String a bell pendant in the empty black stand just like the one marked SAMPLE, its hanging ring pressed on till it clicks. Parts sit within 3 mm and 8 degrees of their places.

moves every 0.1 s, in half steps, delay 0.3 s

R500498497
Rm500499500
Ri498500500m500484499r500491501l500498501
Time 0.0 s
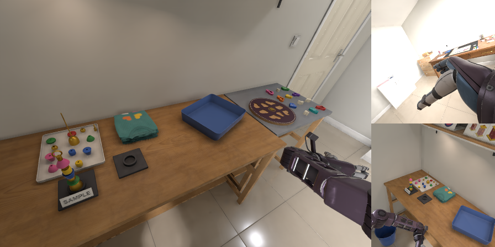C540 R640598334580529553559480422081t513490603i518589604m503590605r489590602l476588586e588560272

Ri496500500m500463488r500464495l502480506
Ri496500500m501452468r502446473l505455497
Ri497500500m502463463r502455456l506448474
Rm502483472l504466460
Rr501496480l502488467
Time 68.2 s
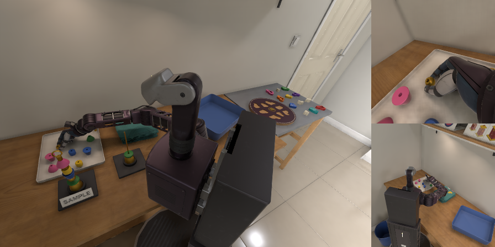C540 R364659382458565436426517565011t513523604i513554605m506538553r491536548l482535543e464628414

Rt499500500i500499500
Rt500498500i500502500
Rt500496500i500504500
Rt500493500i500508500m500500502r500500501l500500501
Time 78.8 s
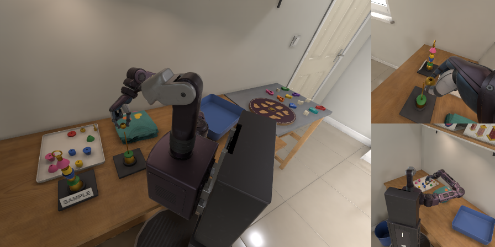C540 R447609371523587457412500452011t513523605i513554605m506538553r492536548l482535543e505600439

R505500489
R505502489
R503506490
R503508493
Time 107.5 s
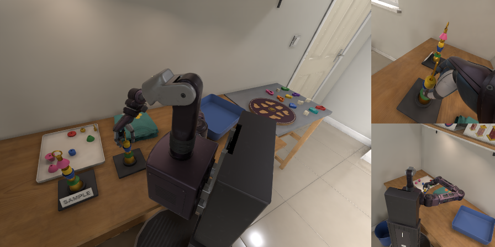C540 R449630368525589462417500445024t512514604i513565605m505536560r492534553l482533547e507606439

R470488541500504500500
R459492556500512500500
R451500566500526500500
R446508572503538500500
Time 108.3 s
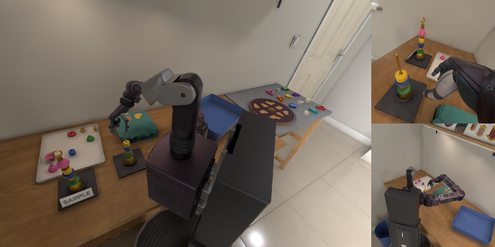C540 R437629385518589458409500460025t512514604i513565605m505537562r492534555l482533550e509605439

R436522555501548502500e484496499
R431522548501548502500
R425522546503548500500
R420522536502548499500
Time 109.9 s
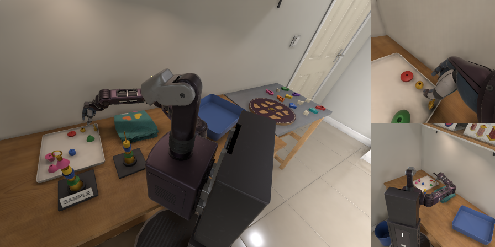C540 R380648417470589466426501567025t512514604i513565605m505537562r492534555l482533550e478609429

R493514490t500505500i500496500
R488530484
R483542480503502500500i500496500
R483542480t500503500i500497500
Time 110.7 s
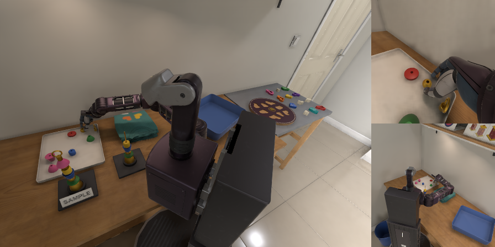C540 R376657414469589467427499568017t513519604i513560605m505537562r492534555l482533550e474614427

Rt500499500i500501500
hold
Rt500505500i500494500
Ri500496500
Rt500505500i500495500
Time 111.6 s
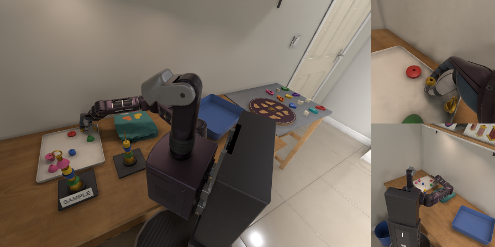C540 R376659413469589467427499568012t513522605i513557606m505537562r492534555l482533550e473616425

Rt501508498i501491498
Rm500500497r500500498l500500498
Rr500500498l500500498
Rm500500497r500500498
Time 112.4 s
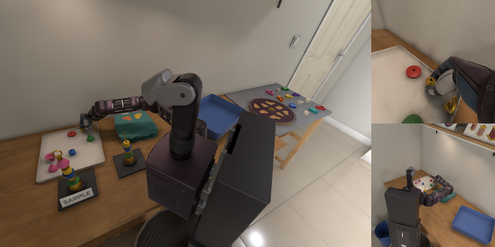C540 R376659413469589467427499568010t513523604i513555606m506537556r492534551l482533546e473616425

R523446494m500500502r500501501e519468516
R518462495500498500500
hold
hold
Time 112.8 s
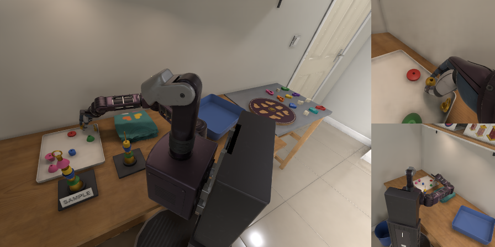C540 R377652413469589467426499567011t512522604i512555606m505537556r491534550l482534545e474613427

hold
R508488494
R517474490
R528460485500498500500
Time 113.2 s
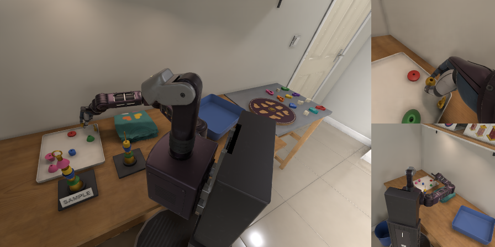C540 R379649412469589467426499567011t513522604i512556606m505537557r492535550l482534545e476610428

R537450479500494500500
R543436474500482500500
R550428470500470500500
R551428471499464498500t500506499i501493498
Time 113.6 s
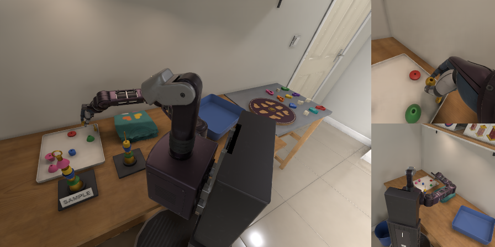C540 R383644410470589467425499566011t513523604i512556606m505537557r492535550l482534545e479608430

R551432471499462498500t500508498i501492498m500500499
R551434471500460500500i501491498r500500499
R551436471500460500500t501510498m500500498l500500499e529472509
R553440468499460498500t501509498r500500498l500501499
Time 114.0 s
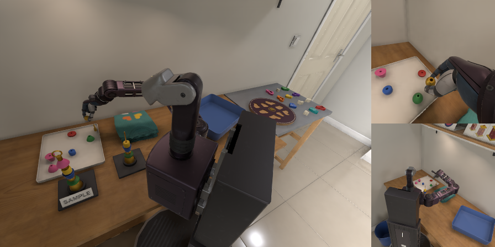C540 R393629405477589461413499549011t512522605i513555606m505537557r492535550l482534545e486603433

R556442465499460498500r500501498
R559446466500460500500i502490497m500501499l500501499
R562450463500460500500
R567458463499460498500
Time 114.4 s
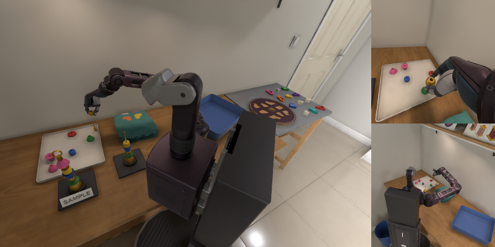C540 R405617398489589456403500523010t512523604i512555606m506537555r492535549l482534544e492597435

R570468460499460498500
R570480458499460498500
R572492456499460498500
R574502455499460498500e526504506
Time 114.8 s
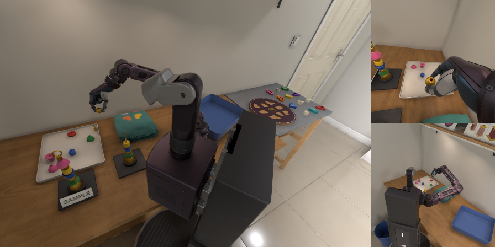C540 R418607391502589455400499496011t512523604i513555605m506538554r492536548l482535544e497595437

R574506455499460498500
R568508457500466500500
R557510460500474500500
R542508463499484498500
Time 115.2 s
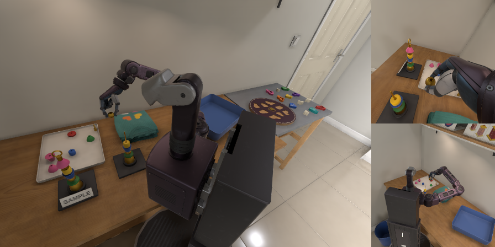C540 R434606382514589457405500468011t512523604i513555605m506538554r492536548l482535544e502596438

R530508469499492498500
R515504480499496498500t502507498i501493498
Rt502505499i500495499m500499501r500499501l501499501
Rm500499502
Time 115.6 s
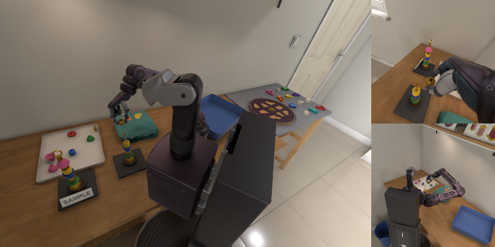C540 R445608374521589460412500453011t512523604i513555605m506538554r492536548l482535544e505597438

Rr500499502l501499502
Rm500500502
hold
R500500497
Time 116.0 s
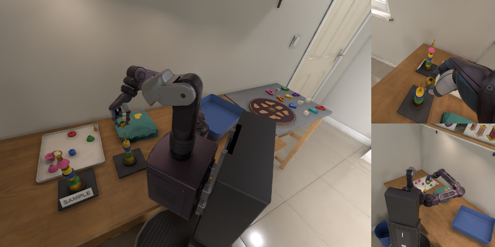C540 R446608373522589460412500452011t513523604i513555606m506537555r492535549l482534545e506597438

R503500493
R505502489
R505500487
R505500487
R504500488
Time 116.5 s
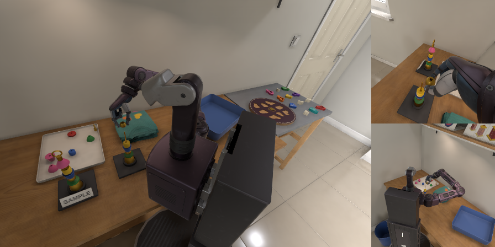C540 R447608372522589460412500452011t513523604i513555606m506537557r492535550l482534546e506597438

R505500489t500505499r500500501
R505500489
R505502489
R505504489
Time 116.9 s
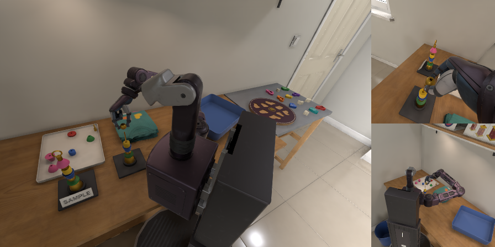C540 R448609370522589460412500452011t513523604i513555606m506537557r492535550l482534546e505597438

R501506492
R501508494
R500510497
R500510497
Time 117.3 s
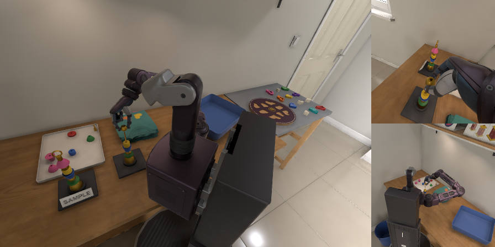C540 R449609368522589460412500452011t513523604i513555606m506537557r492535551l482534546e505597438

R500510497
R500510497501500502500
R499508498
hold
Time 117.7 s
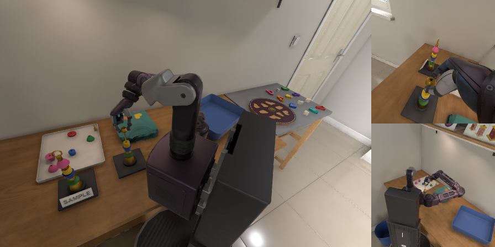C540 R449611368522589460412500452011t513523604i513555606m506537557r492535551l482534546e505598438

hold
hold
R500510497
R500522497
R500534497
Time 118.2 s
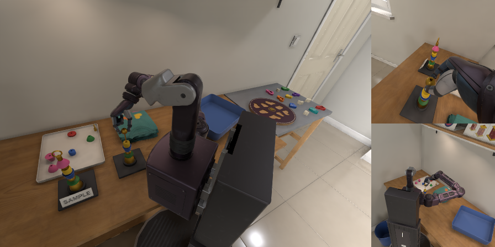C540 R449613368521589460412500452011t513523604i513555606m506537557r492535551l482534546e506599439

R500540497
R500540497
R500534497e511510502
R500524497e508506501
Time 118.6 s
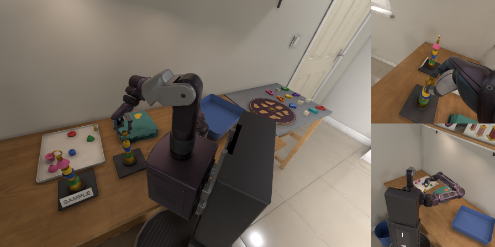C540 R449617368521589460412500452011t513523604i513555606m506537557r492535551l482534546e507601439

R500514497t499505499e504502499
R502508499
hold
R499500498
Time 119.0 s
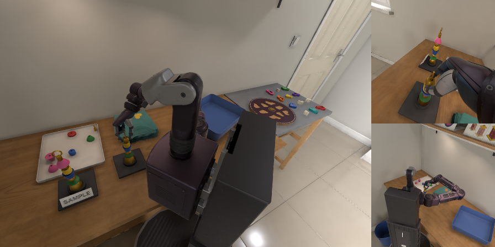C540 R449624368521589460412500452011t513523604i513555606m506537557r492535551l482534546e508603439

hold
hold
hold
Rt501503499i501497499
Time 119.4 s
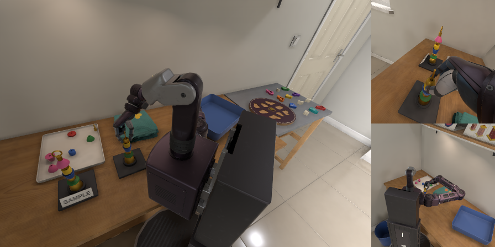C540 R449625368521589460412500452011t511523604i513555606m506537557r492535551l482534546e509603439

Rt500501500i500500501
Rt500498500i500502500
Rt500496500i500504500
Rt500492500i500507499m500500501r500500501l500500501
Rt501495500i500506499m500500502r500499502
Ri500503500m500500504r500499503l500500502
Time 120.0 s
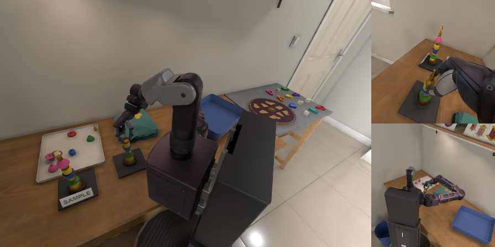C540 R449625368521589460412500452012t511522604i513557606m506537557r492535551l482534546e509603439

Rm500500504
hold
Rm500500502r500500502l500500501
R497496502l500500501
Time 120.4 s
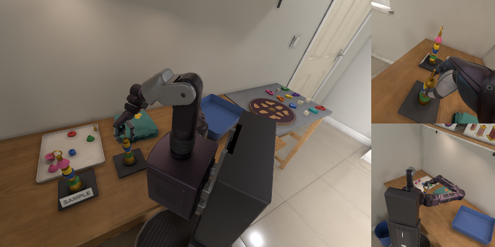C540 R449625368521589460412500452021t512516604i513563605m506537559r492534553l482534547e509603439

R492492513
R479486522
R464480528500504500500l500499501
R446478524499512498500
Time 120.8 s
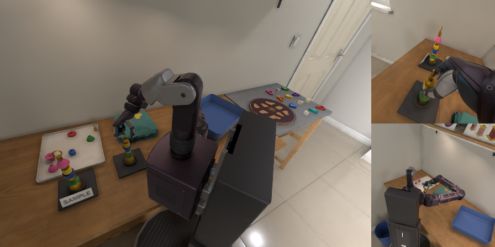C540 R448625369521589460412500452021t512516604i513563606m506537562r492534555l482534549e509603439

R428478512499522498500
R417482497498530501500
R416486488498534501500
R417492483498536501500e447480484
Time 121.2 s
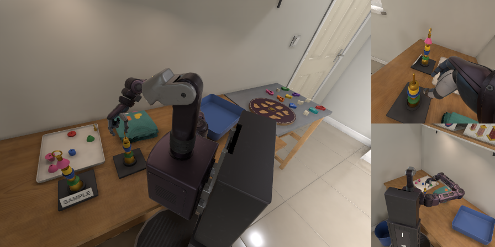C540 R439621375520589458410500457021t512516604i513563606m506537562r492534556l482533550e505603439

R417500480498536501500
R420510480497538502500
R420520480496538501500
R423528481496538501500
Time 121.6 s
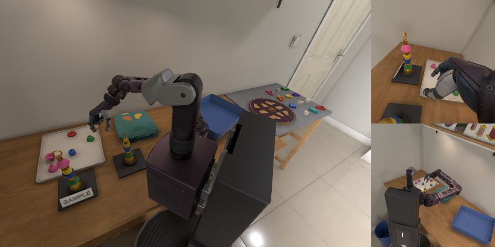C540 R421618373509588454402500480021t512516604i513563606m506537562r492534556l482533550e494600436

R426536481498538501500
R427542480498538501500
R432546480497536502500
R435550480497536502500
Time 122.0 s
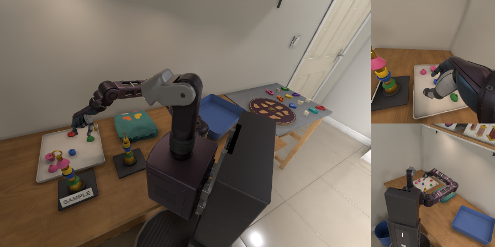C540 R404623369497587450400500507021t512516604i513563606m506537562r492534556l482533550e482599431

R436554479497538502500
R439554477498536501500
R448552475498530501500e453524457
R462550473498524501500
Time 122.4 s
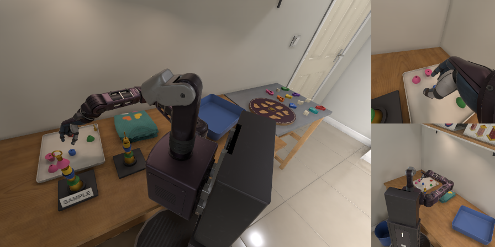C540 R389633366484586451405500532021t512516604i513563606m506537562r492534556l482533550e471603425

R476542476498516501500
R486528480
R495514489501502502500
hold
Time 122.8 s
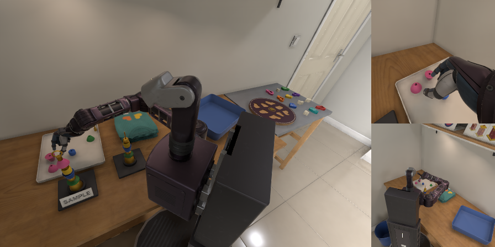C540 R378644362474585454414501550021t512516604i513563606m506537562r492534556l482533550e461608417

hold
hold
R495512486t501503500i500495499
R489524474t501508499i501491498m500500498r500500498l500500498
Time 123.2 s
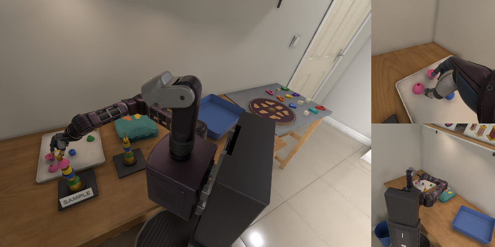C540 R377646360473585455415500552021t512516604i513563606m506537562r492534556l482533550e459611414

R484536467t501503500i500496500m499500500r499500500l501500500
R485540469t500499500i500502500l500500501
R490536475m500500501r500500501
R494524485t500498500
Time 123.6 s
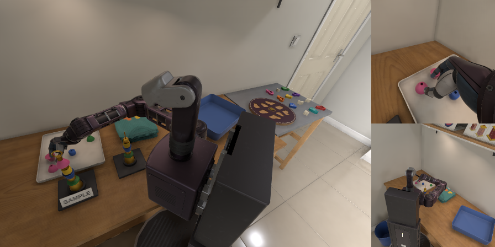C540 R375650357473585455414500552014t513520604i513557605m506537561r492534555l482533549e458613412

hold
R500502497
hold
hold
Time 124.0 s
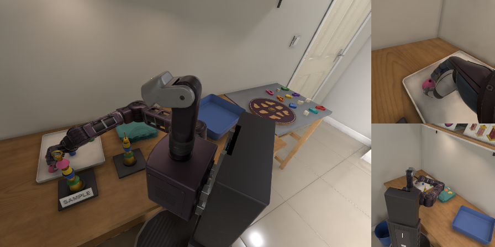C540 R373657353473585455414500552018t513518604i513560605m505537562r492534556l482533550e455618408

Rt500505500i500496500
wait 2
Rt500504500i500497500
Rt500503500i500497500
R500500497t500503500i500497500
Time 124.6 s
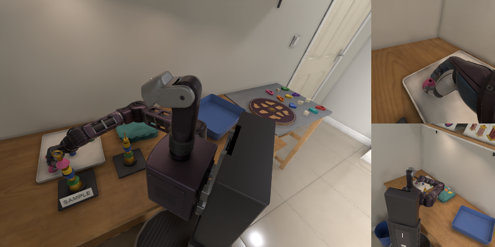C540 R373657353473585455415500552013t513522604i513557605m505537562r492534556l482533550e455618408

Rt500503500i500496500
Rt500501500i500499500l501500499
Rm500500499r500500499
Rr500500498l500500498
Rt500503499i500497499m500500498
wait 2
R507500500i500498500
R513498501
R520498503
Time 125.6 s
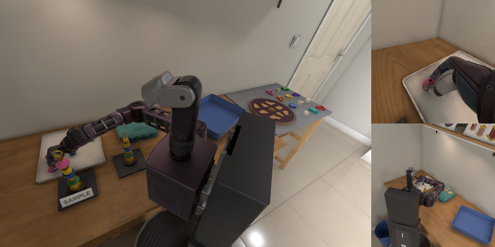C540 R373657353473585455415500552008t513525604i513555605m506537560r492534554l482533548e455618407

R523500505
R526500506
R526500506e512494516
R523500505
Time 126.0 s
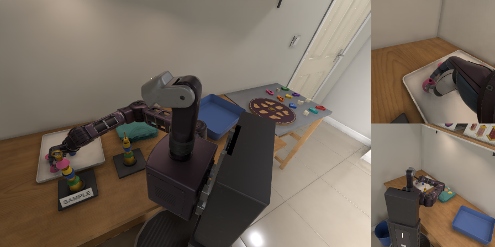C540 R375657354473585455415500552008t513525604i513555606m506537560r492534554l482533548e456618409

R521500505
R517500503
R513500501
hold
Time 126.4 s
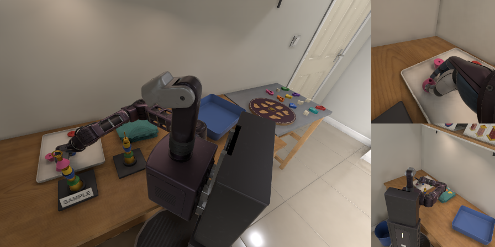C540 R380657355473585455415500552008t513525604i513555606m506537560r492534554l482533548e459618413

hold
Rt499501500
R502500499
hold
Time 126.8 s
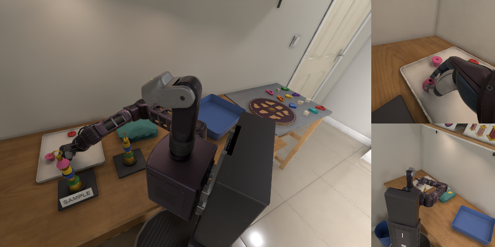C540 R383657356473585455415500552008t513525604i513555606m506537560r492534554l482533548e461618414

Rt500501500i500499500
Rt500499500i500501500
Rt500497500i500504500
Rt500495500i500506500
Rt500493500i500507500m500500501r500500501l500500501
hold
Ri500502500m500500502
Rr500500501l501500501
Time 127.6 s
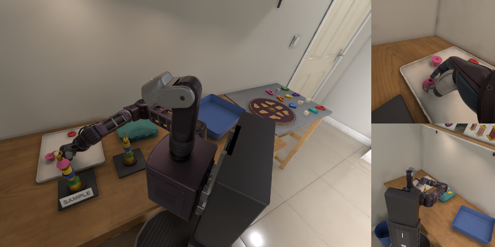C540 R383657356473585455415500552013t513522604i513558606m506537560r492534554l482533548e461618415

hold
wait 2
R504488502t500493500i500506500
R505476507
R504476509503490500500
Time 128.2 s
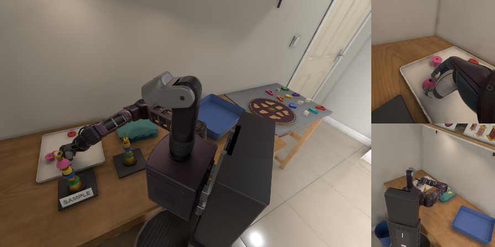C540 R383657356473585455415500552020t513517604i513562606m506537562r492534555l482533550e461618415

R502484506504480499500
R500488507506472498500
R499488508508468497500
R495490511509464499500
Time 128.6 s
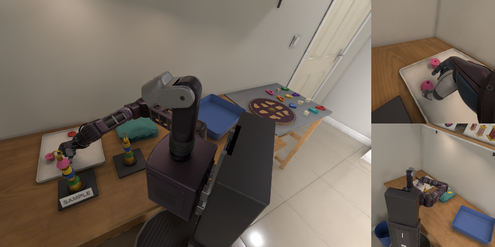C540 R384653358474585455413500550029t513511604i513568606m506537562r492534555l482533550e462616416

R494492512509464499500e505474507
R494498512508466497500e502478503
R494500509506470498500e496482498
R493502507506476498500e499494498
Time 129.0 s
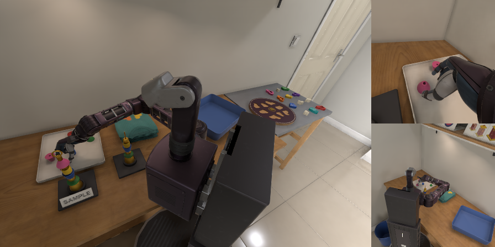C540 R384651360486588455404499528030t513510604i513568606m506537562r492534555l482533550e463612418

R495500506504484499500e499500498
R498500504503492500500
hold
hold
